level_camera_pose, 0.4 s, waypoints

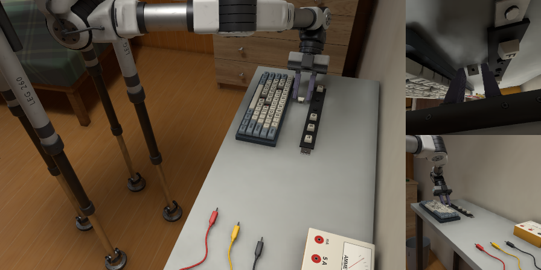R 232 643 805, -24 75 -62, 93 0 -36, 27. Base. Camera 662, -6 69 72, 100 9 0
R558661451476575438593500464027 B500500500

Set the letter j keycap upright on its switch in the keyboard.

R558655451481585451593500464027
